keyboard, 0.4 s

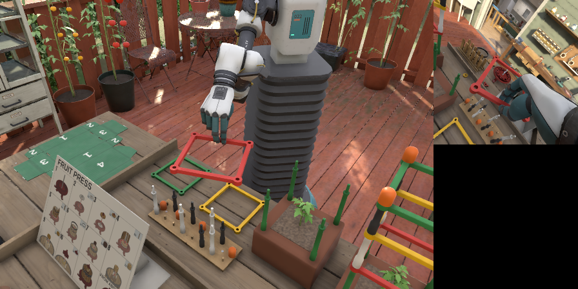R 15 506 719, -3 98 -18, -28 -18 -94, 7, tips 14 33 125, 23 54 126, 6 55 125, -10 43 56, -22 41 51. Base. Camera 869, 0 59 81, 100 0 0

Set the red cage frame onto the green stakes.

> d52 s16 i3 q15 l1 x7
